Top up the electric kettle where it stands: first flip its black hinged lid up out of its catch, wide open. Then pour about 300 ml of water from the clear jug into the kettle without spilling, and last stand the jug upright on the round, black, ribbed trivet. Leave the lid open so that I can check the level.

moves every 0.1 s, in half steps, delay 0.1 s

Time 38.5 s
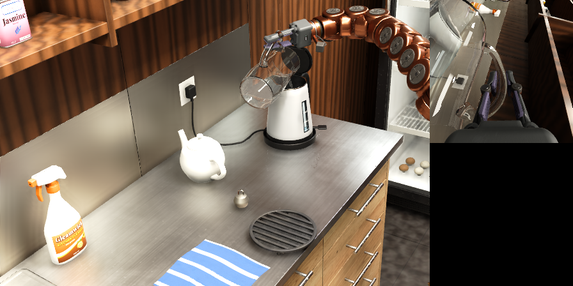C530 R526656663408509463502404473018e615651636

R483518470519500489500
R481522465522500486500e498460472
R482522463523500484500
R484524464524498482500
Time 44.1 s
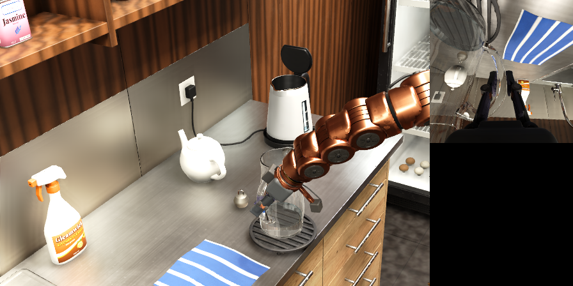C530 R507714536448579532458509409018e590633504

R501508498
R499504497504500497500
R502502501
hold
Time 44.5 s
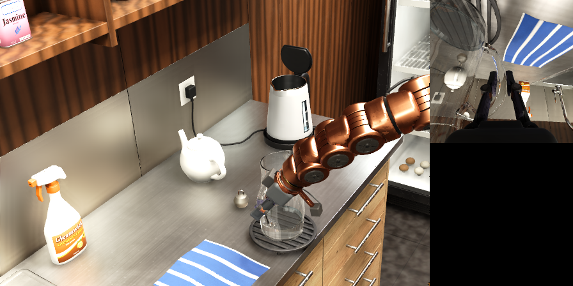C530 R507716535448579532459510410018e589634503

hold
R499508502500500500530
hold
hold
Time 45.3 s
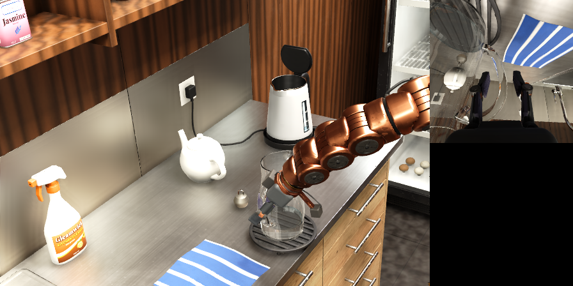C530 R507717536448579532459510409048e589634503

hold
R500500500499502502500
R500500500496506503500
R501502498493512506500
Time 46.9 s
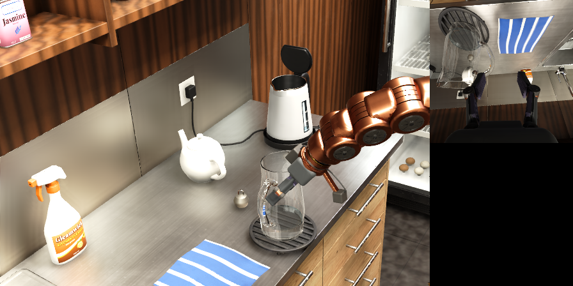C530 R519691518449579534441496420064e608624492

hold
hold
hold
hold
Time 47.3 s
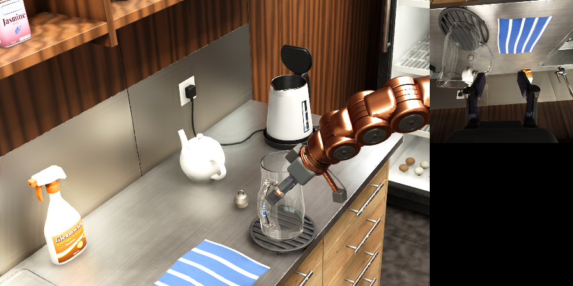C530 R519691518449579534441496419064e608624492

R500498500
R500496500
hold
hold
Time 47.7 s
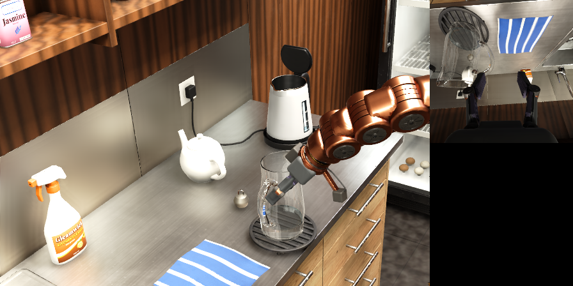C530 R519690518449579534441496419064e608624492

R499500502
hold
hold
hold
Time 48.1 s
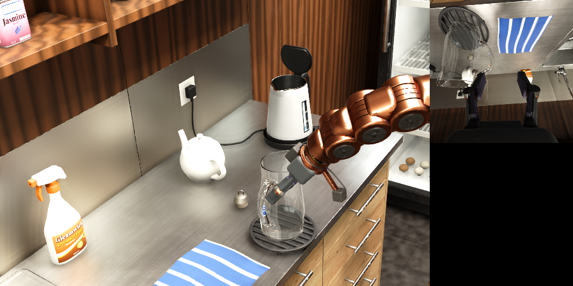C530 R518690518449579534441496419064e608624493

hold
hold
hold
hold
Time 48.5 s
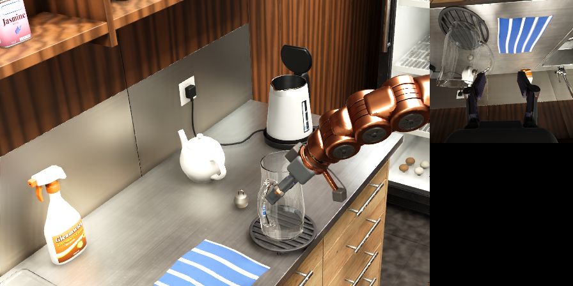C530 R518690518449579534441496419064e608624493

hold
hold
hold
hold
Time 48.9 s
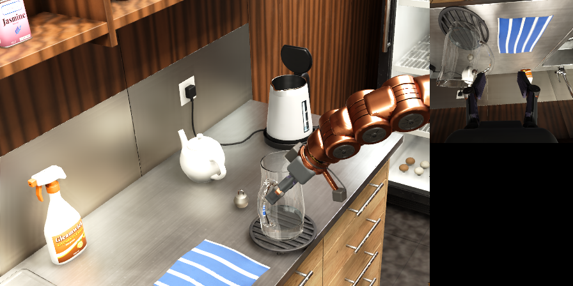C530 R518690518449579534441496419064e608624493

hold
hold
hold
hold
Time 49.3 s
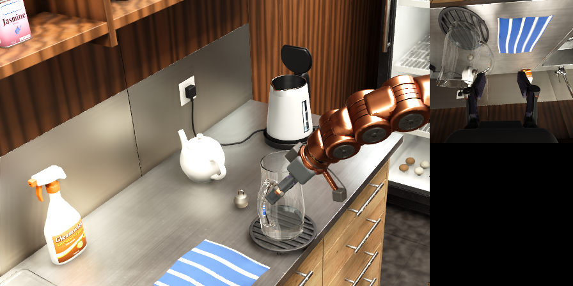C530 R518690518449579534441496419064e608624493

done
